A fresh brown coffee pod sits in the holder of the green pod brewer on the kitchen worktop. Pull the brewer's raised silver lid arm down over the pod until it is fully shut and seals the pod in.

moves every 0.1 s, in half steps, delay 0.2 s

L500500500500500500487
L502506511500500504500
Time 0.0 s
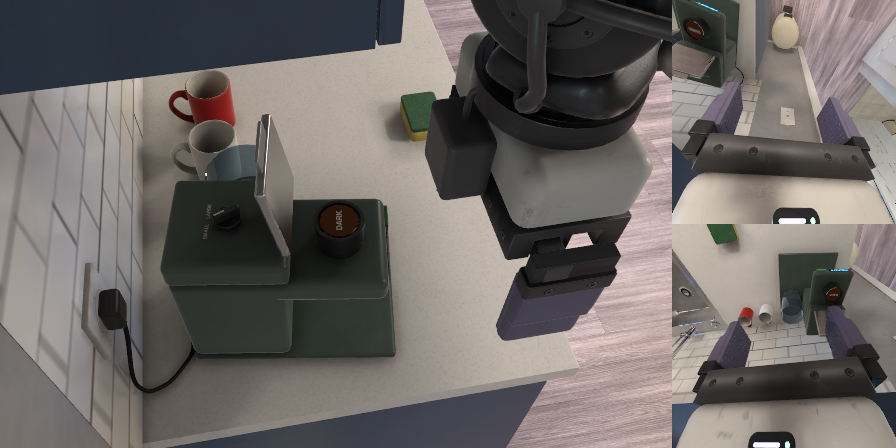C554 R527590412500600500517500401094e556556488 L525576302500600500517500402094e592543258

L503516531498500512473
L504528557495500524500
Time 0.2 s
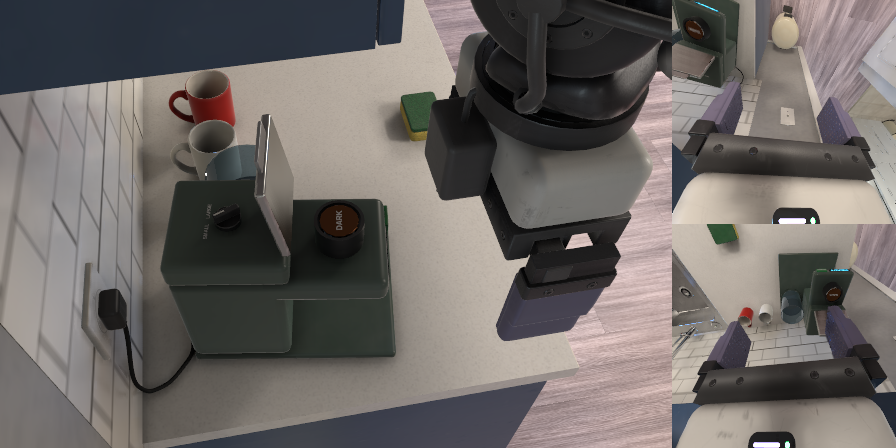C554 R527590412500600500517500401094e556556488 L525576302500600500517500402094e592543258

L505538579494500534467
L504546591494500538500
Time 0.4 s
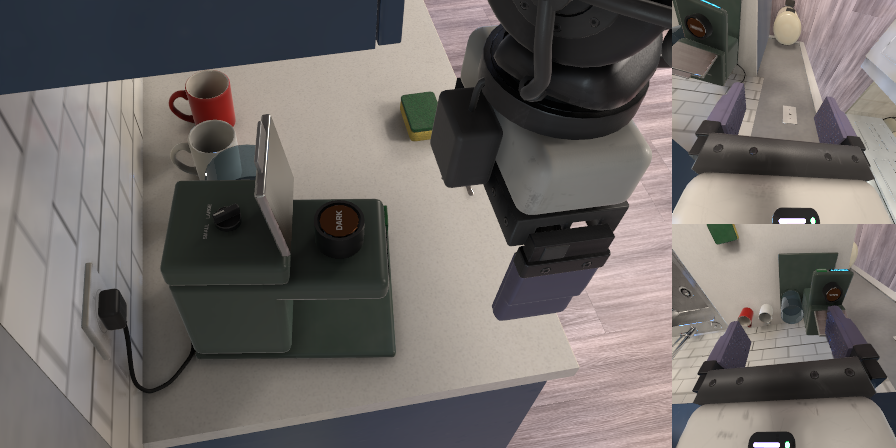C554 R527590412500600500517500401094e556556488 L525578306494600499517500402082e592544258

L503548595493500540472e478496524
L500548596493502540500e472492534
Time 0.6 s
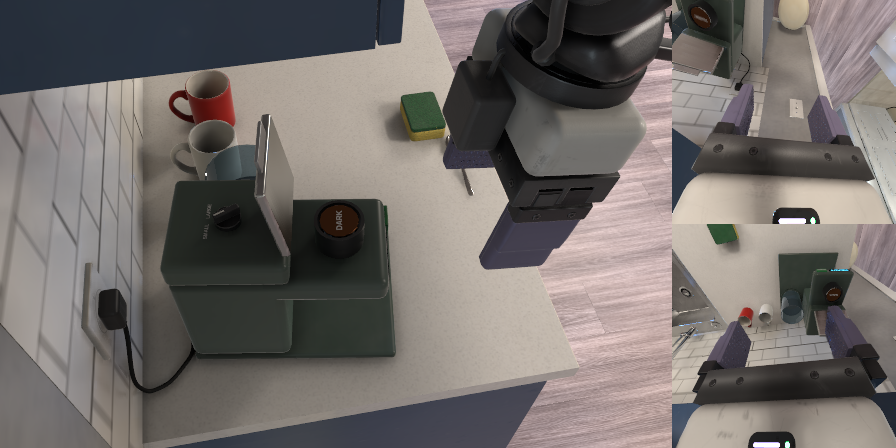C554 R527590412500600500517500401094e556556488 L525582315481598496517500402064e592544258

L498546596493502540477
L494548596493500540500
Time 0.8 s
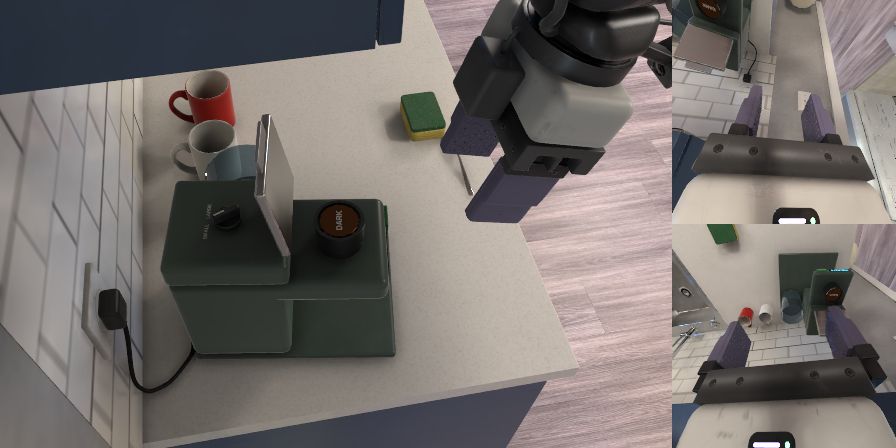C554 R527589412500600500517500401094e556556488 L526587325467594494518500402046e589544260

L490546595493500540481
L484546594495500541500
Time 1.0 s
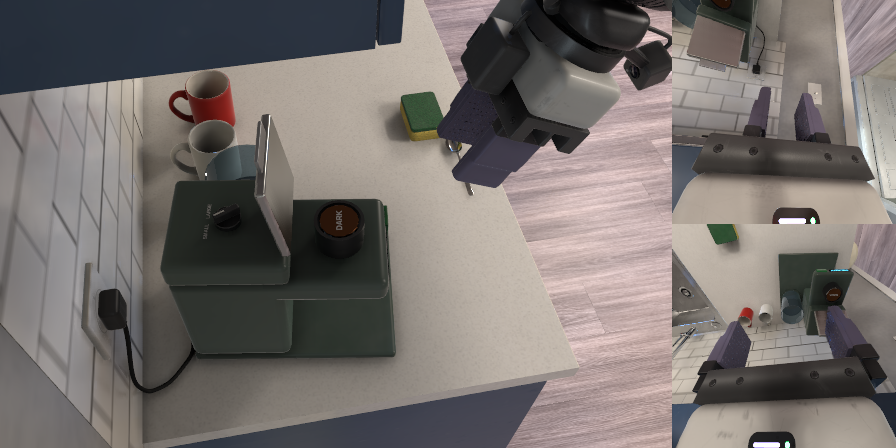C554 R527590412500600500517500401094e556556488 L525592335454588492517499401028e586543265

L476546591495500541481e442518587
L466546590493502540500e443526596
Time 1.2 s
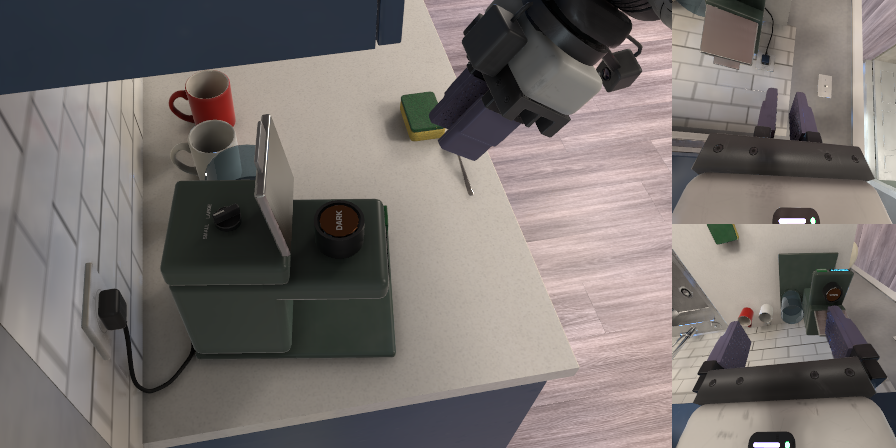C554 R527590412500600500517500401094e556556488 L524597345442580490517500401014e580544272

L453546585493502540500e447532600
L436542572493500540500e455542592
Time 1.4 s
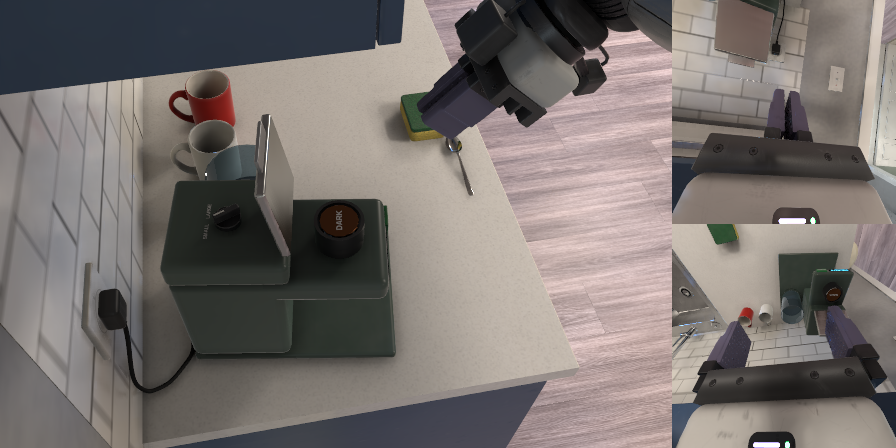C554 R527589412500600500517500401094e556556488 L521602354431571488517500401000e574546281

L421534558493500540500e463544587
L411526537494500538500e473544567
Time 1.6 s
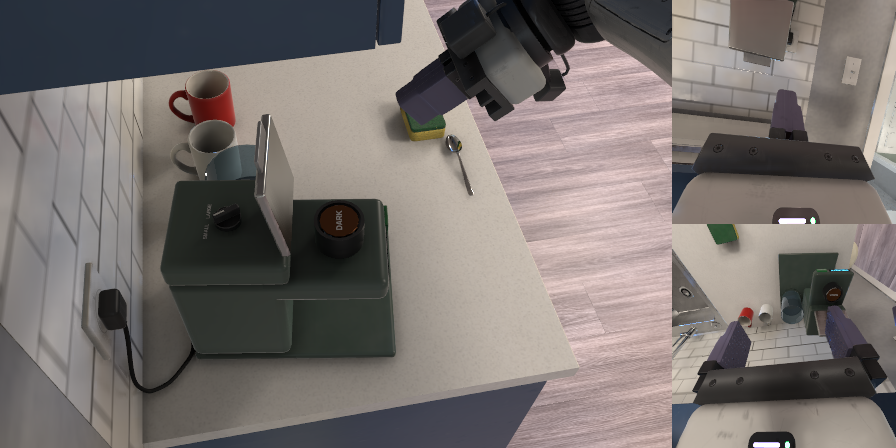C554 R527590412500600500517500401094e556556488 L516607363421560487516500401000e568549291

L412516518494500534500e482536549
L426506502494500528500
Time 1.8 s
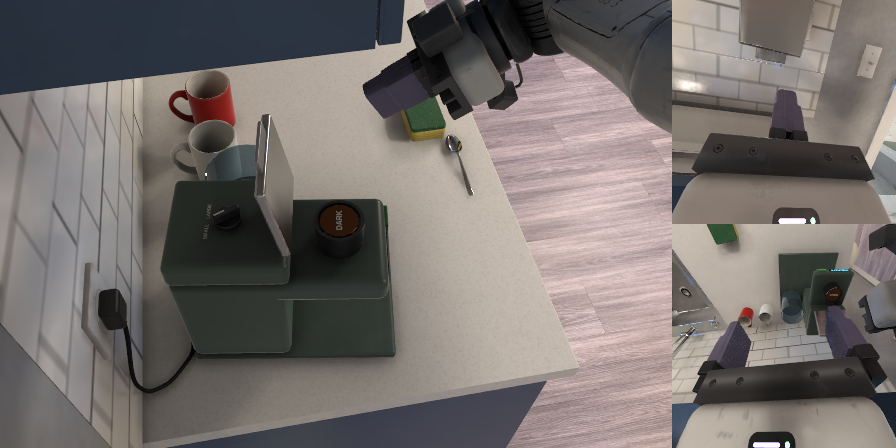C554 R527590412500600500517500401094e556556488 L508610368414548486516500401000e564554300

L446502495497500520500
L469500492498500510500
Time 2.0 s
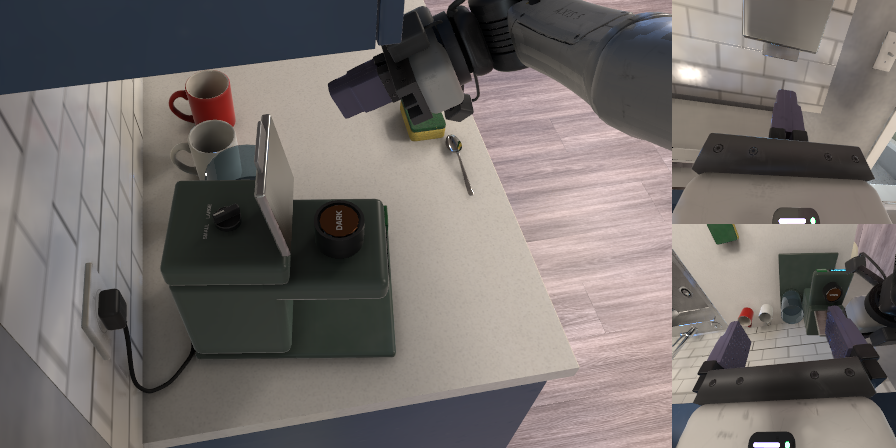C554 R527589412500600500517500401094e556556488 L499612370409538485516500401000e562558306

hold
L497498497499500502500
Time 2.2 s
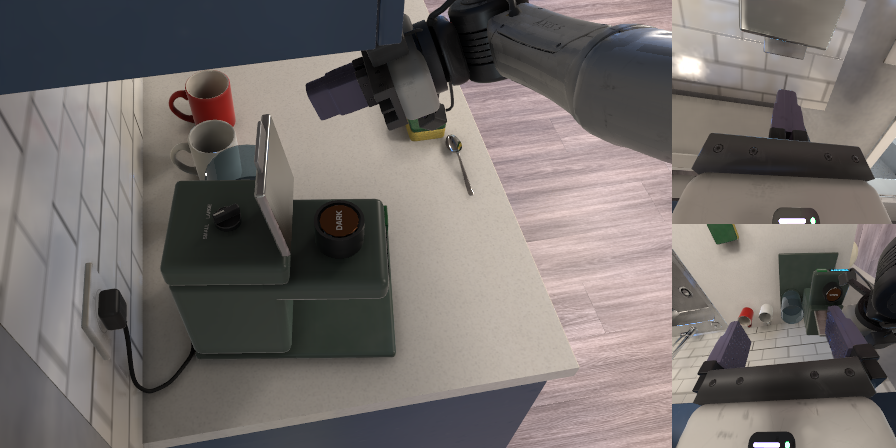C554 R527590412500600500517500401094e556556488 L494612370406532485516500401000e561560308

hold
hold
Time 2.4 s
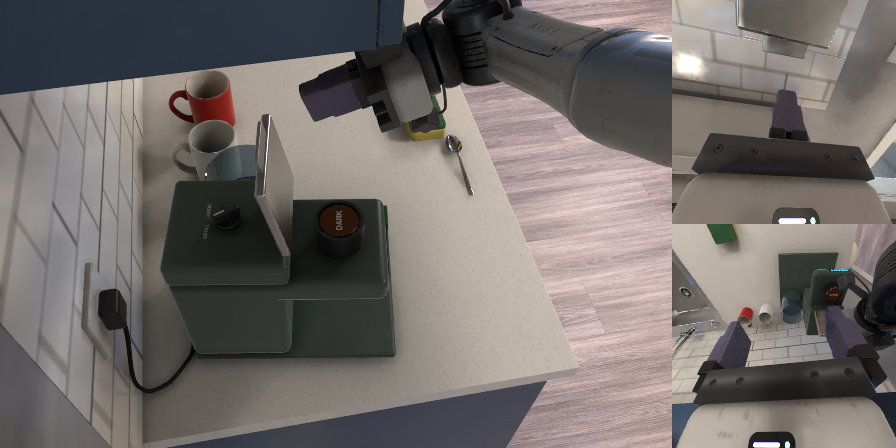C554 R527590412500600500517500401094e556556488 L494612369406531485516500401000e561561308

L496500499
L484504498
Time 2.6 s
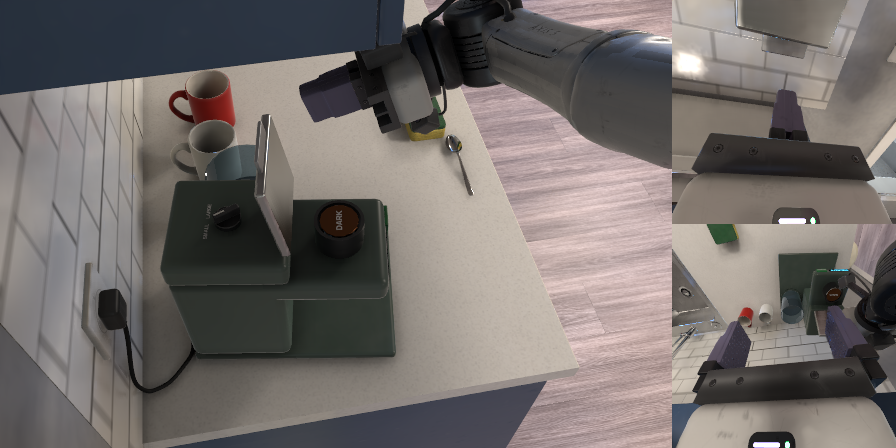C554 R527590412500600500517500401094e556556488 L494612369406531485516500401000e561561308

L467508496501500498500
L445514494501500496500e496512518
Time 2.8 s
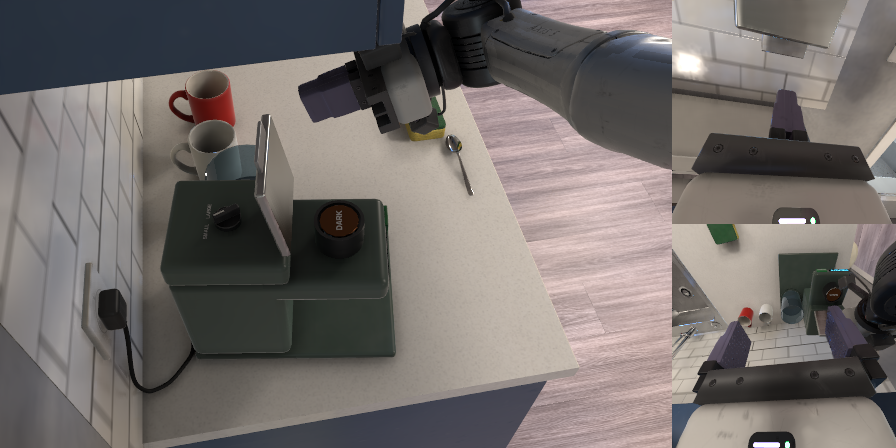C554 R527590412500600500517500401094e556556488 L493612369406531485516500401000e561561308

L429520495501500496500
L424524497500500494500
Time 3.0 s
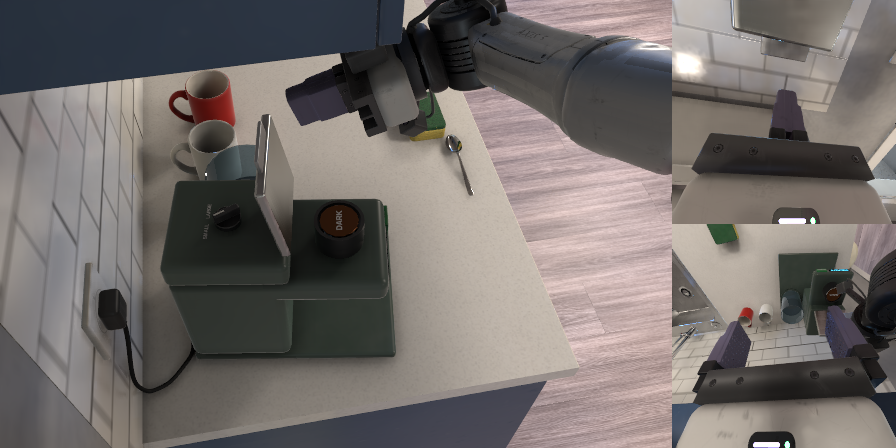C554 R527590412500600500517500401094e556556488 L489613369406532485516500401000e561562308

L429530497501500492500
L443530498501500492500
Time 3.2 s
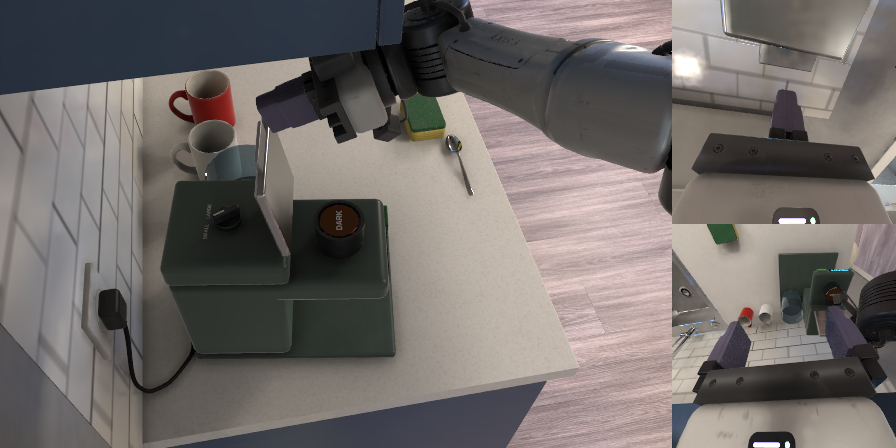C554 R527590412500600500517500401094e556556488 L481615368407533485516500401000e560564310

L464528499501500492500
L487520501500500494500e500508511
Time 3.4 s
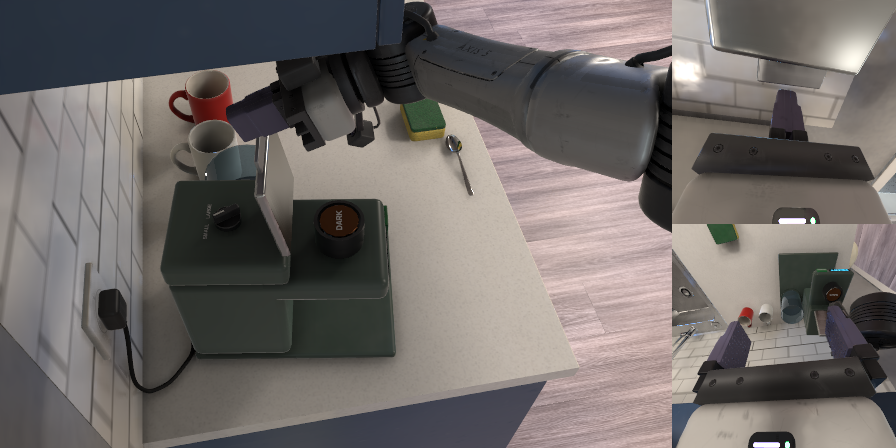C554 R527589412500600500517500401094e556556488 L474618368408536485517500401000e560568313

L504514501502500494500e501496503
L519508501503500493500
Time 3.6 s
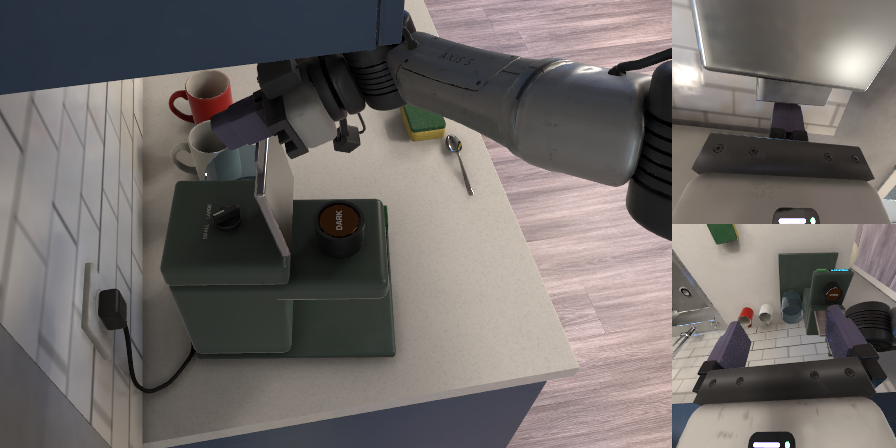C554 R527590412500600500517500401094e556556488 L471621368409539484517500401000e559571315

L529504498502500488500
L537504499501500485500
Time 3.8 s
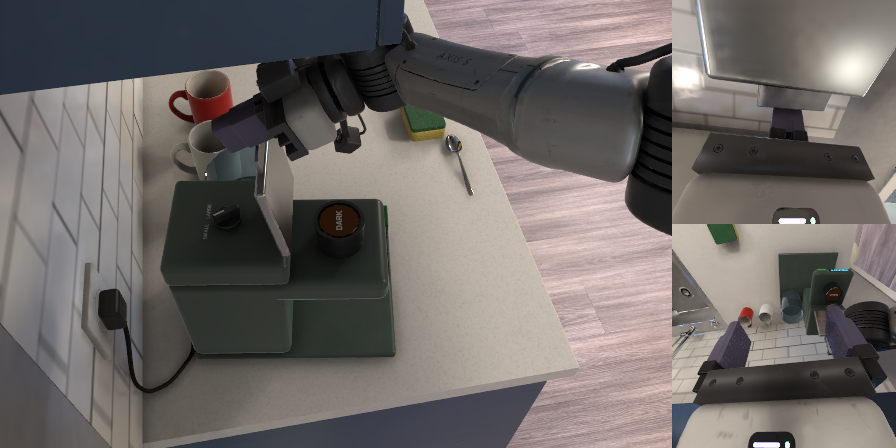C554 R527590412500600500517500401094e556556488 L472622368410540485517500401000e559571316

L543506499503500482500
L552512498503500480500
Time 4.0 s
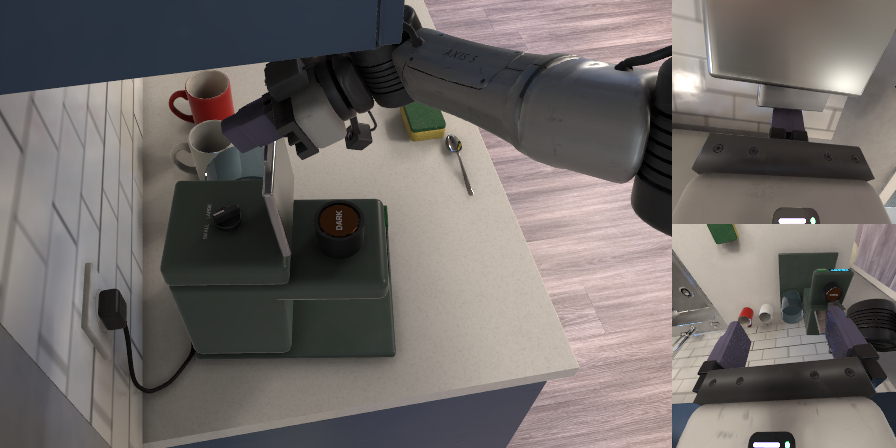C554 R527589413500600500517500401094e556556488 L475622368412544485517500401000e559570314

L558516498504500478500e505482474
L563524498503500475500
